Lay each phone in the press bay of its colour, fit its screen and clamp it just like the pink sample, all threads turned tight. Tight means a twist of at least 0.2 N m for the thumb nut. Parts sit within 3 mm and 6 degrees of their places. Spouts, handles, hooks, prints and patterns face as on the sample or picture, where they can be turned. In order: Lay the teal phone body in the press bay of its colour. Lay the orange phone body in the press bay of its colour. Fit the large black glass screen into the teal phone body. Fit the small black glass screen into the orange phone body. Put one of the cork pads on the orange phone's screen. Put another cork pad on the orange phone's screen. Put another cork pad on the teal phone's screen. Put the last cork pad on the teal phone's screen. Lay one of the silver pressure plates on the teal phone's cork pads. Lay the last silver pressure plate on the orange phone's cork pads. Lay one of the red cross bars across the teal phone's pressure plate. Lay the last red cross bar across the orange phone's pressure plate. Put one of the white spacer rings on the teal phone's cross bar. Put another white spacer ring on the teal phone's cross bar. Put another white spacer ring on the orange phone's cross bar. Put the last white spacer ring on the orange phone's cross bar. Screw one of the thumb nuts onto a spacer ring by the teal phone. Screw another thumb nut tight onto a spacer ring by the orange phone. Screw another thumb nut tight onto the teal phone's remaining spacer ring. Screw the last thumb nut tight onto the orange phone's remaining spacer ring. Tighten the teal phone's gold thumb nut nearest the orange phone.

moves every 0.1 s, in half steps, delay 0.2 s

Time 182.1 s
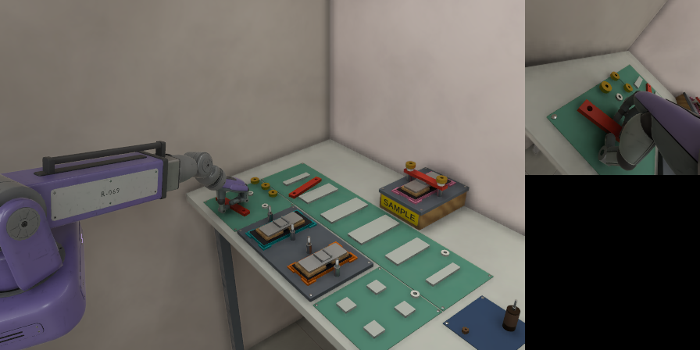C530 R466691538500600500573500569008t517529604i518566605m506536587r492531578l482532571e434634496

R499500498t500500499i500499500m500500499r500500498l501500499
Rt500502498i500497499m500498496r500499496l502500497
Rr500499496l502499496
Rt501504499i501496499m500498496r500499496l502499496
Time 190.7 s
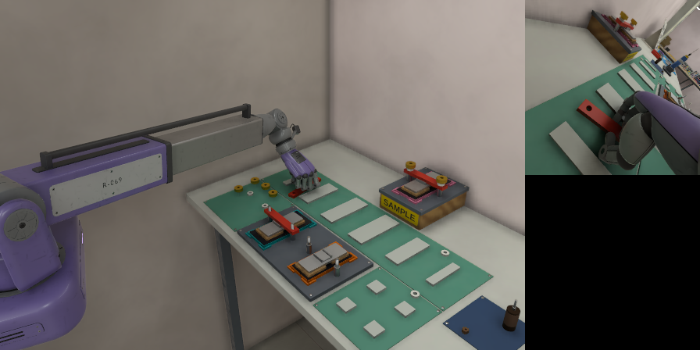C530 R520691558496600504571506430005t517530605i518564605m506537587r491532578l482532570e484635553

Rm500498496l502499496
Rt501504499i501496499m500498496r500499496
Rm500498496r500499496l502499496
Rm500498496r500499496l501499496
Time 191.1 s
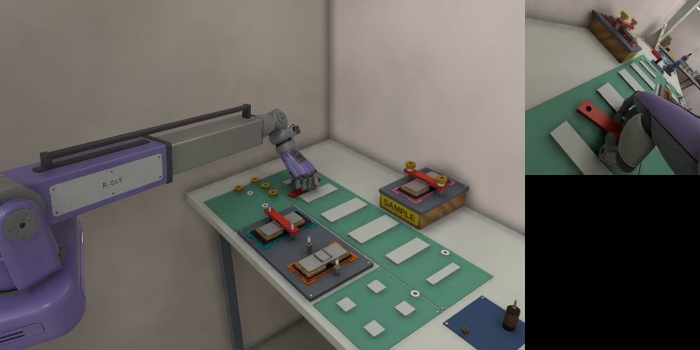C530 R520691558496600504571506430004t518530603i518564604m506534583r492531575l483531566e484635553

Rm500499496r500499496l501500496
Rm500499496r500499496l501500497
Ri500496498m500499496r500499496
R501494497m500500496r500499496l500500498
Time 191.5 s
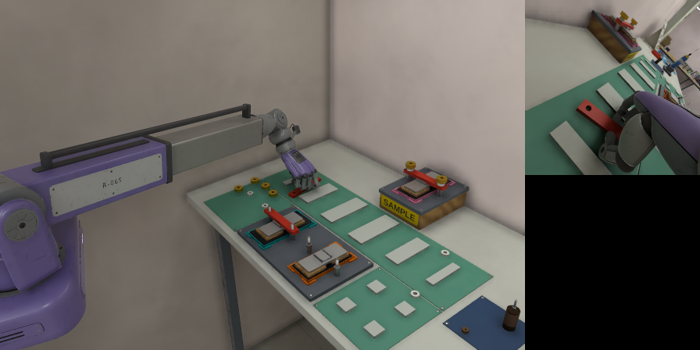C530 R520691558496600504571506430002t518531604i519564605m506533578r492530571l483530562e484635553

R501488497
R499478488500496500500
R498466475500490500500m500500498r500500497l501501500
R502458448500480500500
